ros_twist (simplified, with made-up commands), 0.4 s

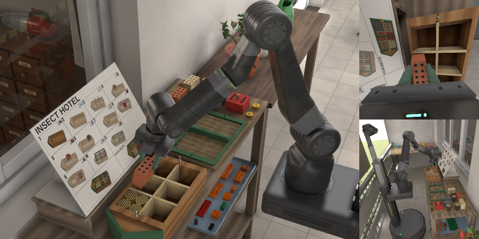R 505 249 992, 24 -1 -97, -97 2 -24, 37. Base. Camera -94 1282 1995, 35 -74 -58, -90 -43 0

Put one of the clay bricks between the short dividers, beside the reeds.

twist: {linear: {x: 0.001, y: -0.001, z: -0.046}, angular: {x: 0.02, y: 0.00, z: 0.00}}
gripper: {position: 0.032}
cmd_vel: {linear: {x: 0.000, y: 0.000}, angular: {z: 0.000}}
